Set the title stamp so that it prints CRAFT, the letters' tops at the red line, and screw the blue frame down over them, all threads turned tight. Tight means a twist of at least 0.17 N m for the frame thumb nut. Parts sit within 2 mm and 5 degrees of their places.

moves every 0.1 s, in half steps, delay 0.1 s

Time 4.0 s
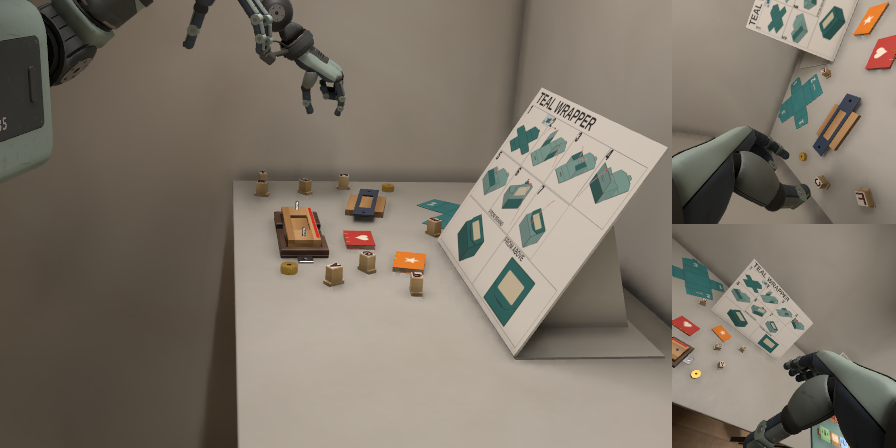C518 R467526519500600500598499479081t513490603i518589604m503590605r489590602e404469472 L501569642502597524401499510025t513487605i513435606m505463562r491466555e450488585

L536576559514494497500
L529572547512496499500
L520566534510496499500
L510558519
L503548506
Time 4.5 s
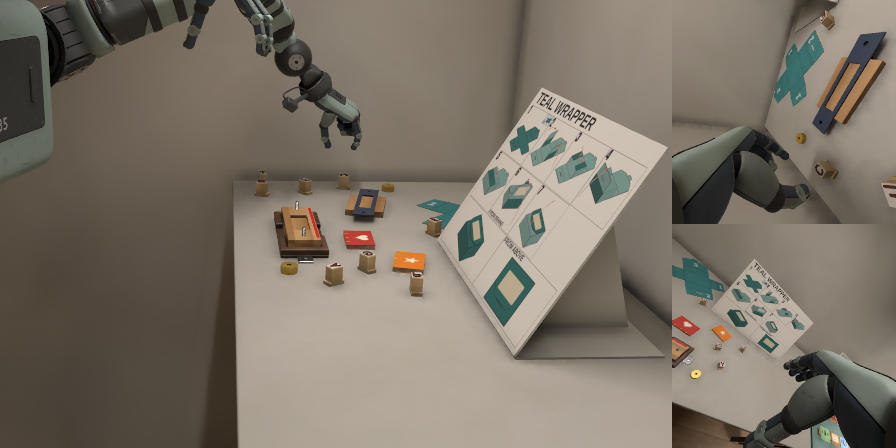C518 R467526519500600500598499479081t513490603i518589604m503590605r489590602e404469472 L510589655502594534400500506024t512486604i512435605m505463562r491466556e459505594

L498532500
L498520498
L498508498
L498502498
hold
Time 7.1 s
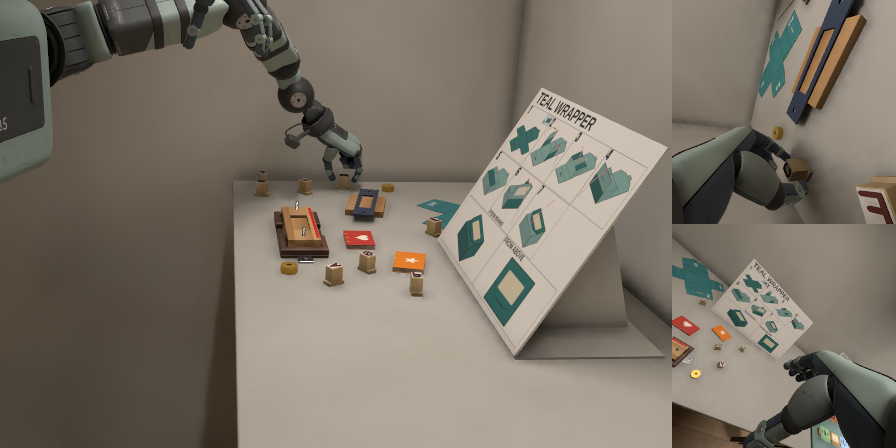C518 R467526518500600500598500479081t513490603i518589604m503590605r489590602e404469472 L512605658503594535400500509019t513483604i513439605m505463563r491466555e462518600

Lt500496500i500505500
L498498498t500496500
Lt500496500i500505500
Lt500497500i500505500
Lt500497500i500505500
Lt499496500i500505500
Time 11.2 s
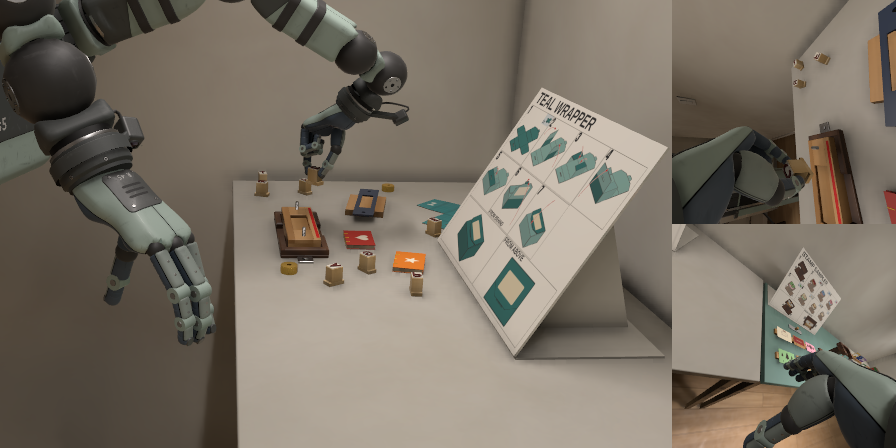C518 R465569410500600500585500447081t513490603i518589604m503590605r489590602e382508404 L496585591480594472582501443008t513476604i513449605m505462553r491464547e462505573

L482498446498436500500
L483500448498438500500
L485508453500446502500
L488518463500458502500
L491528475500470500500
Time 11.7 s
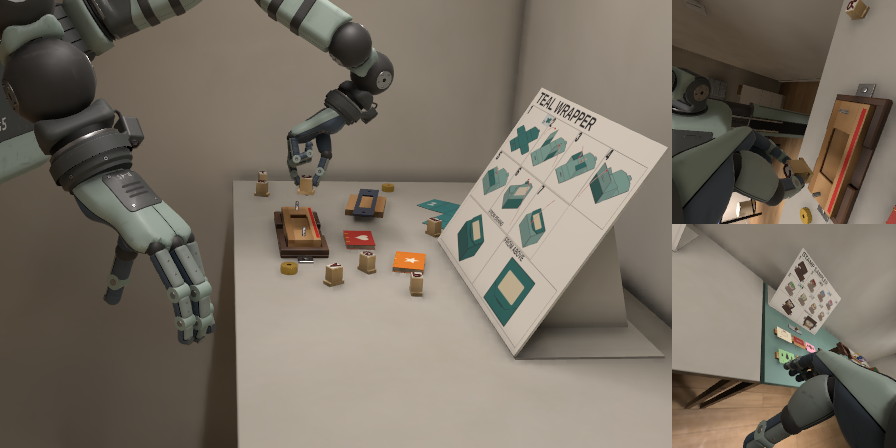C518 R465569410500600500585500447081t513490603i518589604m503590605r489590602e382508404 L493586576498594466600500496008t513476604i513449605m505462553r491464547e459503590

L495536486500484500500
L496536496500494500500
L498526500
L498514500e502506500
L496506500
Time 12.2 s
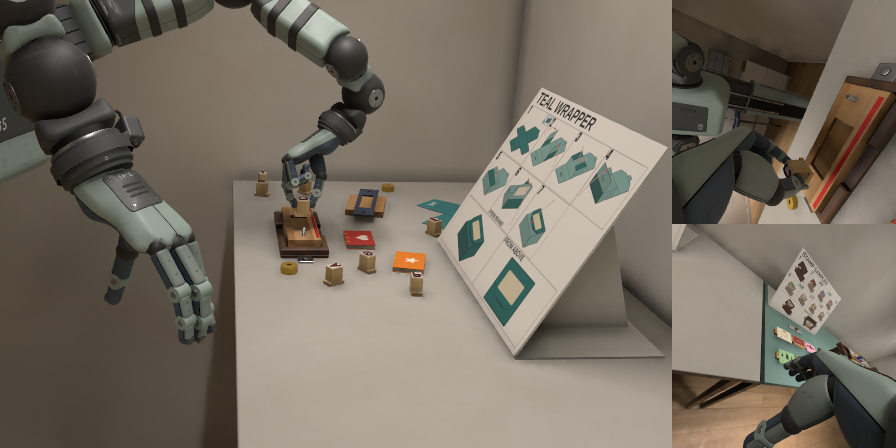C518 R465569410500600500585500447081t513490603i518589604m503590605r489590602e382508404 L492594573503594466599501510008t513476604i513449605m505462553r491464547e460510598

hold
L498500502
hold
L498500500
hold
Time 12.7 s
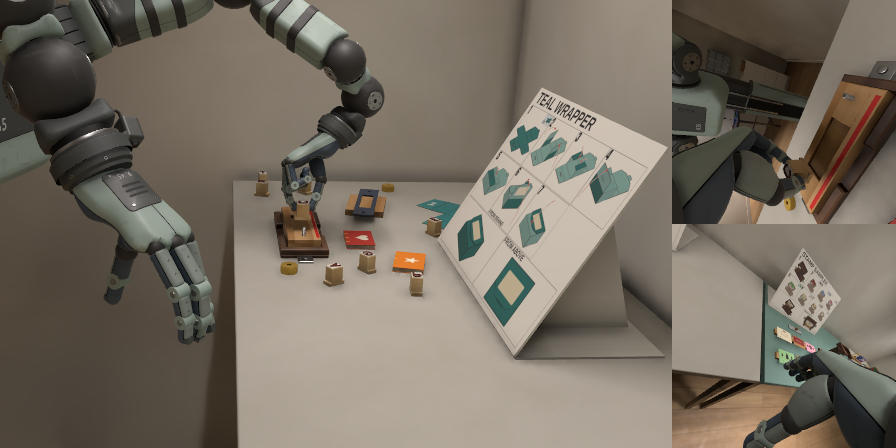C518 R465569410500600500585500447081t513490603i518589604m503590605r489590602e382508404 L492595573503594466599500510008t513476604i513449605m505462553r491464547e460510598

hold
R496498502
R496496502 L498500502
R496496502 L498500504
hold
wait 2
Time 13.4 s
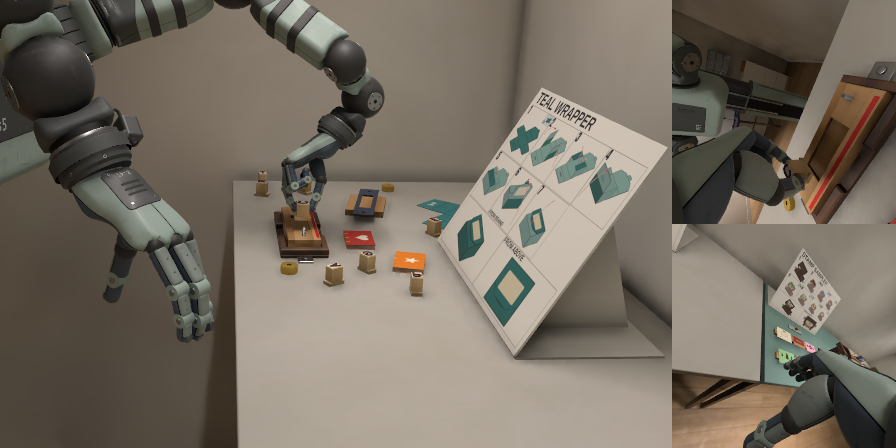C518 R465568410500600500585500447081t513490603i518589604m503590605r489590602e382508404 L492596573503594466599500510008t513476604i513449605m505462553r491464547e460510598

L496500500
L496504502
L498508504
L498510504
L498510504
L496508502
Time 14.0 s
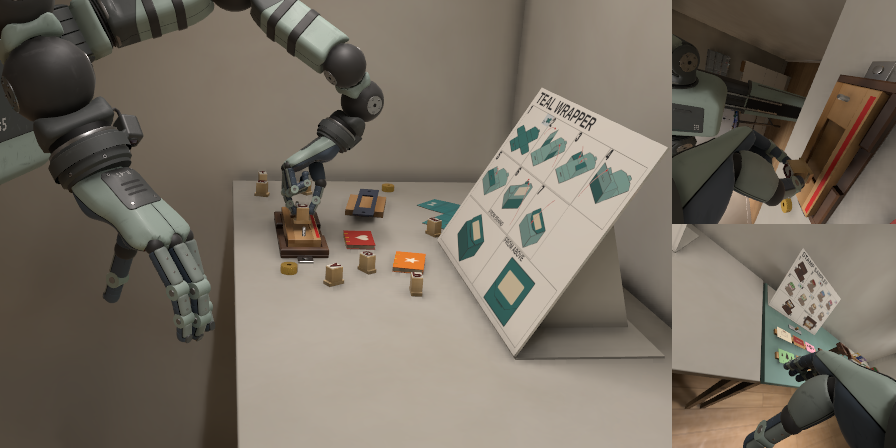C518 R465568410500600500585500447081t513490603i518589604m503590605r489590602e382508404 L492597574503594466599501510008t513476604i513449605m505462553r491464547e460511598

L496508502
L498510502
L498510500
L498508498
L498506498
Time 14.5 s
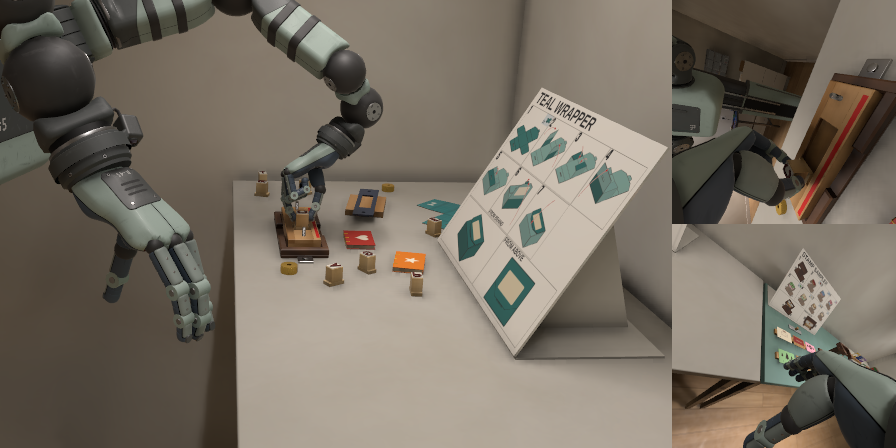C518 R465568410500600500585500447081t513490603i518589604m503590605r489590602e382508404 L491600574503594466599500510008t513476604i513449605m505462553r491464547e461512598

L498504500
L498504500
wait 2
Lt501489497i502512496
Lt501496499i501505499
L498500500t500501500i500499500
hold
Lt500501500i500499500
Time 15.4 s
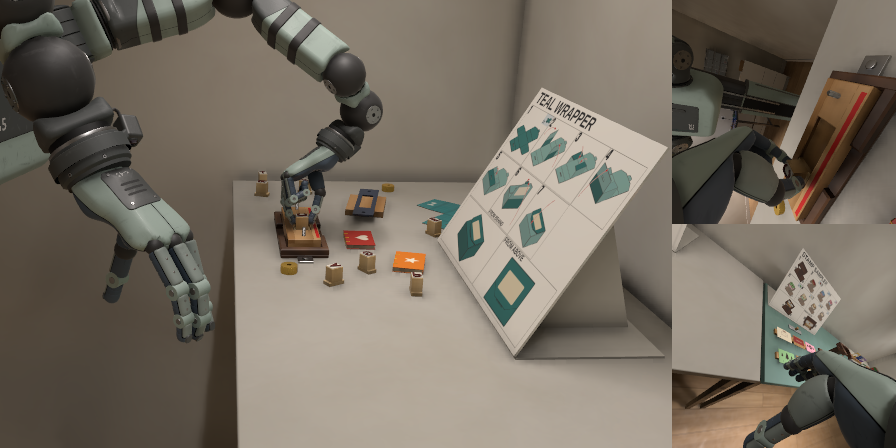C518 R465568410500600500585500447081t513490603i518589604m503590605r489590602e382508404 L491601573503594466599500510010t513477604i513447605m505462553r491464547e461513598

hold
L498498502t500502500i500498500
Lt500507500i500492500m500500502r500501502
Lt500509500i500489500m500499503r500502505
Lt500507500m500502506r500502506
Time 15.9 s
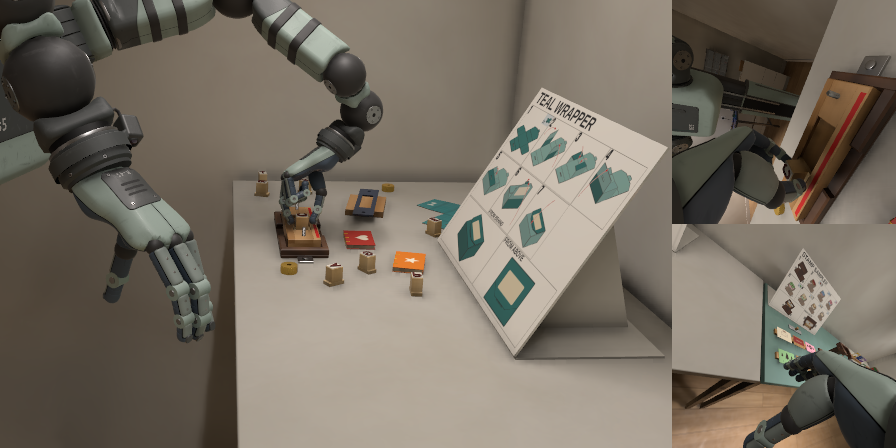C518 R465568410500600500585500447081t513490603i518589604m503590605r489590602e382508404 L491601574503594466599500510017t512481604i513442605m505462554r491464548e461513598

Lt500503500i500496500m500501506r500501505
Lm500501506r500500504
hold
hold
hold
hold
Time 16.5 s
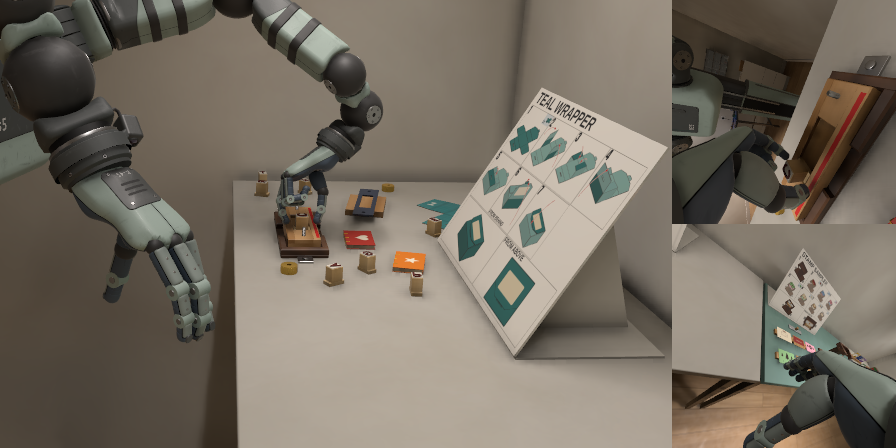C518 R465568410500600500585500447081t513490603i518589604m503590605r489590602e382508404 L491601574503594466599500510024t512486604i513436605m505463562r491466555e461513598

L498498500
L498490500
L498478500
L496460502
L494444505
L492440519504502500500
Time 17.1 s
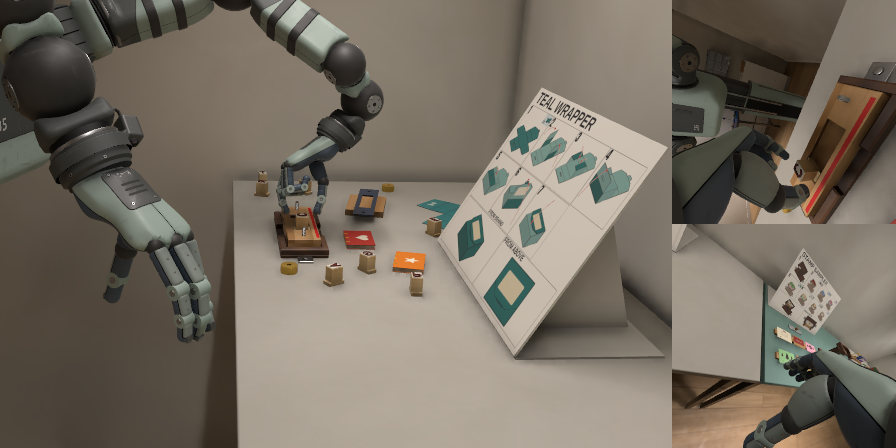C518 R465568410500600500585500447081t513490603i518589604m503590605r489590602e382508404 L491595574503594466599500510024t512486604i513436605m505463562r491466555e460510598

L486448538506504501500
L478466563510508501500
L470484583512512501500
L466494600514514501500
L465500606516516500500
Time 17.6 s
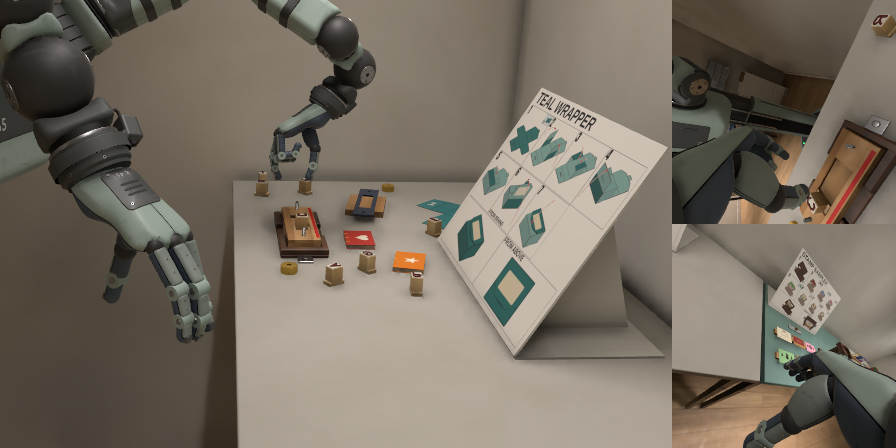C518 R465568410500600500585500447081t513490603i518589604m503590605r489590602e382508404 L487586589501596473600500504024t512486604i513436605m505463562r491466555e456500597

L465500608516516500500
L465500608516516500500
L465500608518514498500
L463502606518516498500
L463504606516516498500
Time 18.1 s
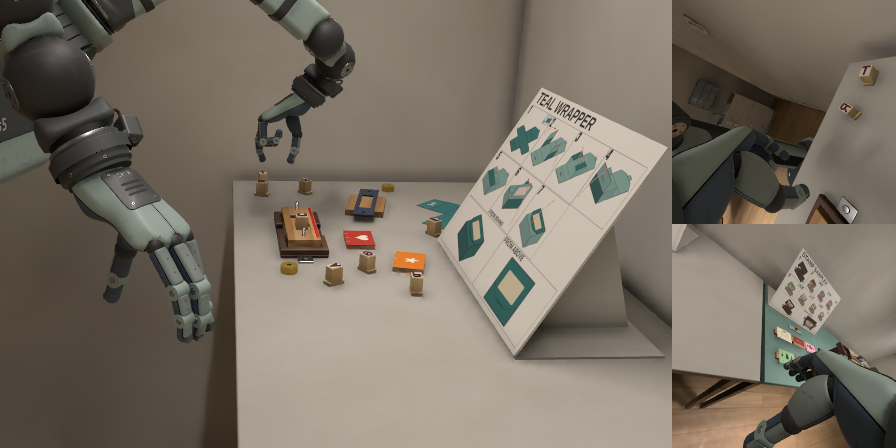C518 R465568410500600500585500447081t513490603i518589604m503590605r489590602e382508404 L478586618499599488600500490024t512486604i513436605m505463562r491466555e454496595

L464504602516514498500
L471514585514512497500
L478524565512510497500
L486534538
L492538517504502500500
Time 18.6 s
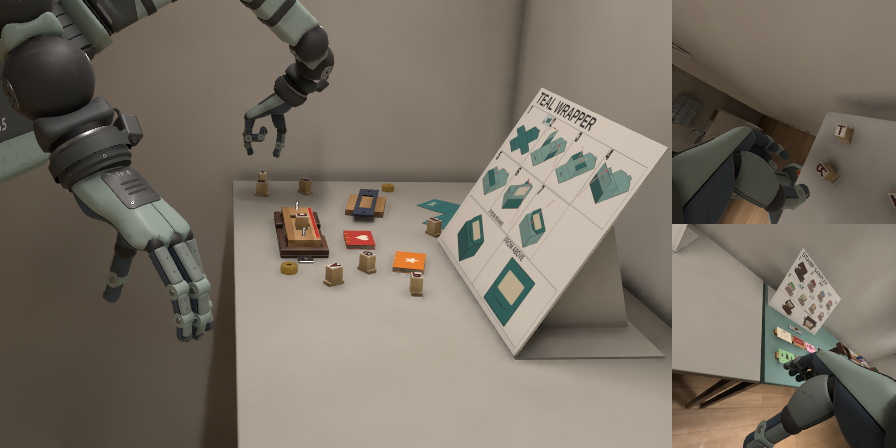C518 R465568410500600500585500447081t513490603i518589604m503590605r489590602e382508404 L471589640500600499598500479024t512486604i513436605m505463562r491466555e453498599

L496532504
L498522502
L498510500
L498504498
hold
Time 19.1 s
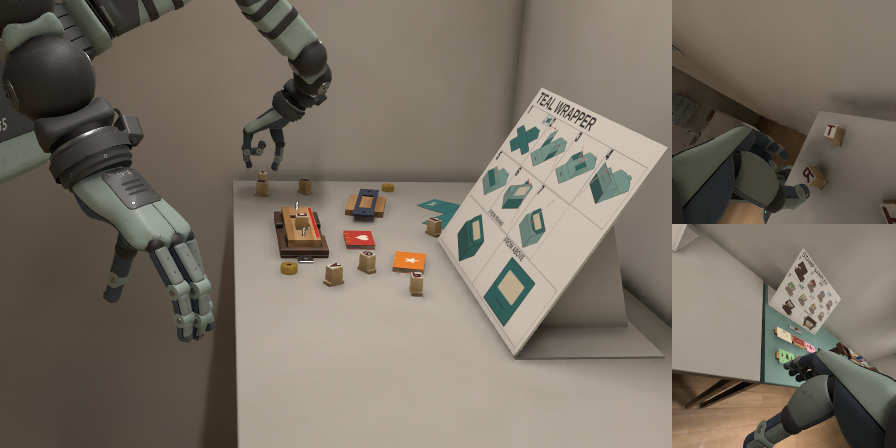C518 R465568410500600500585500447081t513490603i518589604m503590605r489590602e382508404 L471596642500600500598500478024t512486604i513436605m505463562r491466555e455502602

L498500500
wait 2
L498508502t500499500i499501500
L498518502
L498532504t500495500i500505500
L500540504500498500500t500499500i500501500
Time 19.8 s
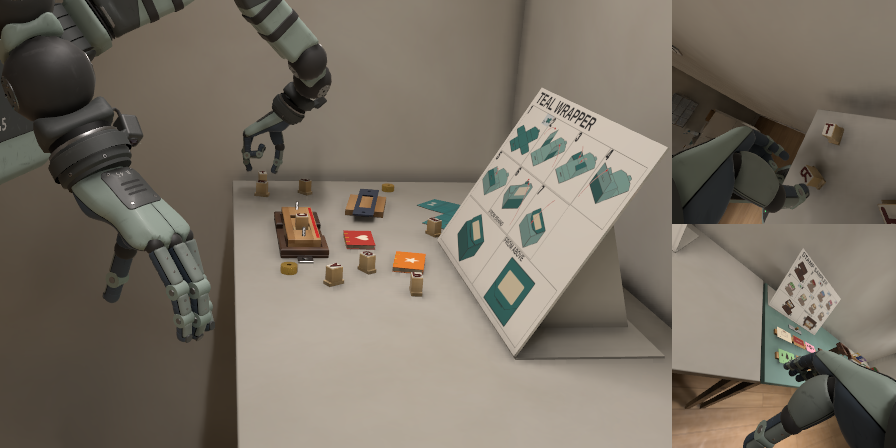C518 R465568410500600500585500447081t513490603i518589604m503590605r489590602e382508404 L471598642500600500598500478023t512485604i512436605m505463562r491466555e455503603

L498536502t500499500i500502500
L498526500t501493499i501507499m500500499r500500499
L498512500t500500501i500501500m500500501r501500500
L498504500t500498500i500503500
Lt500502501i500497501m500500501
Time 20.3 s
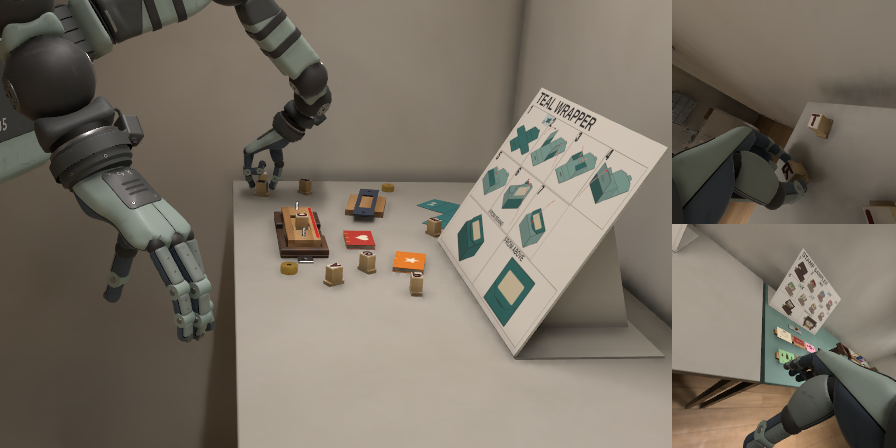C518 R465568410500600500585500447081t513490603i518589604m503590605r489590602e382508404 L471606642500600500598500479015t513480604i513442605m505463562r491466555e457509605

Lt500501500i500498500
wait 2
Lt500496500i500504500
Lt500495500
Lt500495500i500504500
Lt500495500i500505500
Lt500496500
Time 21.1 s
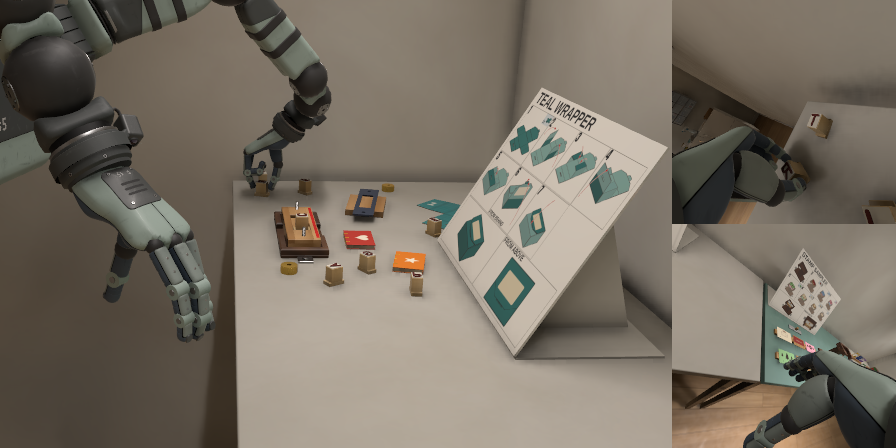C518 R465568410500600500585500447081t513490603i518589604m503590605r489590602e382508404 L471606642500600500598500479012t513478604i513443605m505463562r492466555e457509605

Lt500496500i500505500
Lt500499499i500502499
Lt500493498i501508498m500500498r499500499
Lt501487496i502513496m500500497r499500497
Lt501485495i502514495
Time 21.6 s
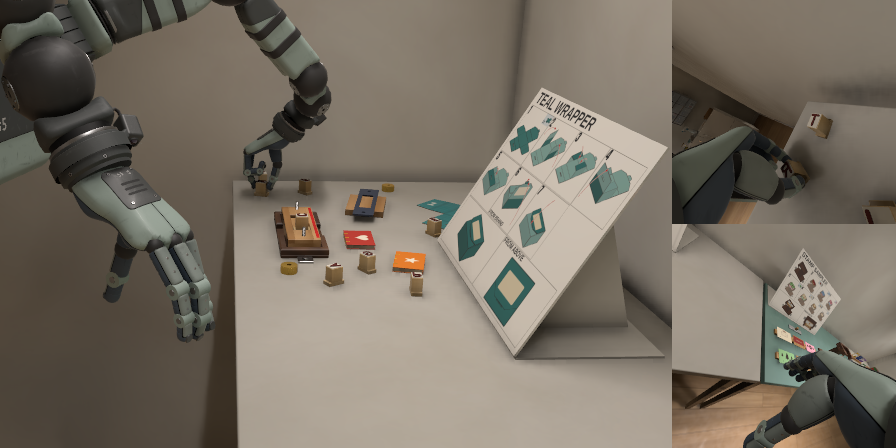C518 R465568410500600500585500447081t513490603i518589604m503590605r489590602e382508404 L471606642500600500598500479008t513476604i513446605m505463562r492466555e457509605

L498494500t501484495i502514495m500500497
L498484500i502514495r500500498
L498468498m500500497r500500498
L498450498t502485495r500500498
L498438498500502500500
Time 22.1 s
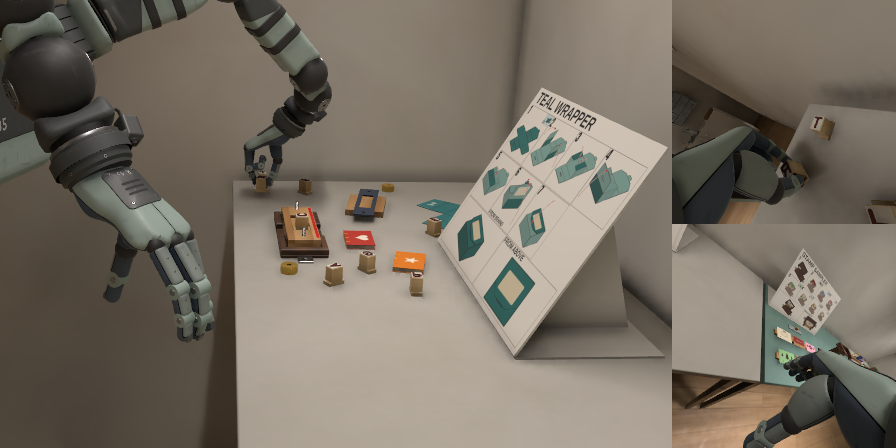C518 R465568410500600500585500447081t513490603i518589604m503590605r489590602e382508404 L471603642500600500598500479007t512475604i513447605m506463558r491466551e456507604

L500432496500506500500m500500497r500499498e489456467
L501438490500516500500
L506452479500528500500
L509470467500542500500m500499498r500499498
L512486459500554500500
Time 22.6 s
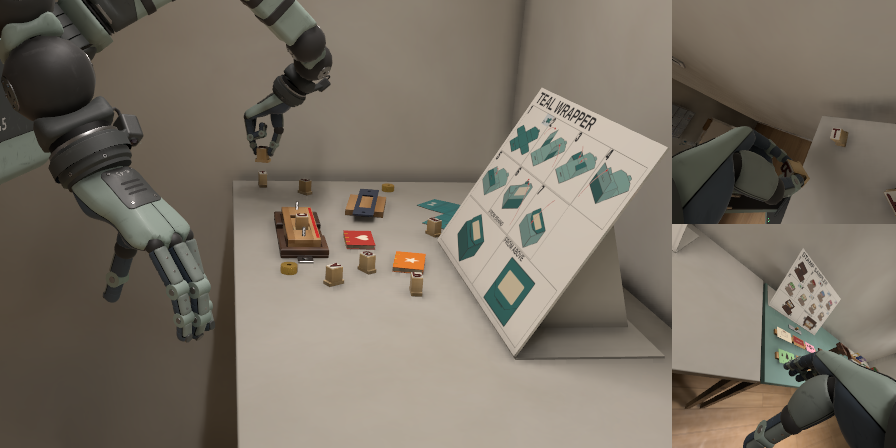C518 R465568410500600500585500447081t513490603i518589604m503590605r489590602e382508404 L472587640501600500595500468007t513474604i513447605m506463554r491465549e453496596

L513496454500560500500
L513498454500562500500
L513498452500564500500
L513498452500564500500
L513500452498564498500
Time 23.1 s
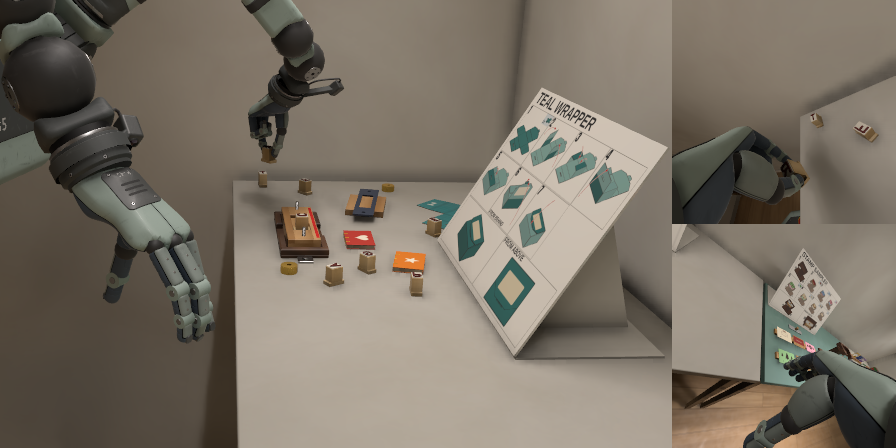C518 R465568410500600500585500447081t513490603i518589604m503590605r489590602e382508404 L476586628500600500566500425007t513474604i513447605m506462553r491464547e450488582

L513500454498564498500
L513500454500564498500
L515498454500562500500
L515498454500562500500
L515498454500564498500
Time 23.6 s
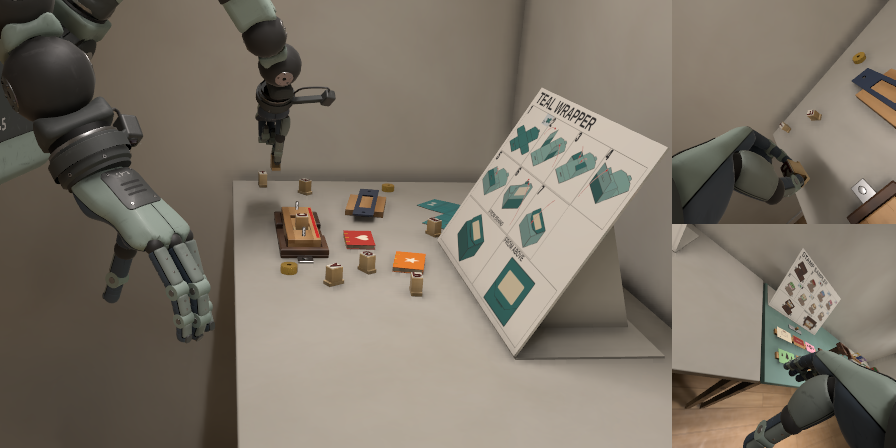C518 R465568410500600500585500447081t513490603i518589604m503590605r489590602e382508404 L480586615500600500514500401007t513474604i513447605m506462553r491464547e445482571

L513500454498564498500
L513500454498562500500
L514500456500562500500
L516498456500564498500
L515500454498564498500
